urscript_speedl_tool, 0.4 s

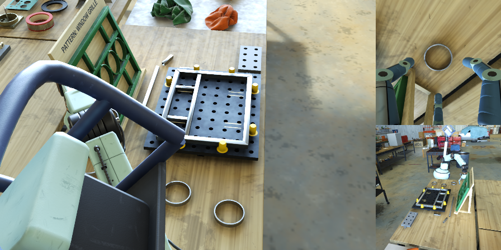R -349 991 1023, 0 100 0, -100 0 -3, 107, tips 0 -62 147, 54 31 146, -53 31 147. Base. Camera 1098, 0 67 75, 100 1 0

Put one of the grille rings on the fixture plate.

speedl(in_tool([0.012, -0.006, 0.144, 0.00, 0.00, 0.00]), a=5)
rq_move(62)
set_thumb([0.000, 0.000, 0.000])
set_index([0.000, 0.000, 0.000])
set_middle([0.000, 0.000, 0.000])
set_base([0.000, 0.000, 0.000])
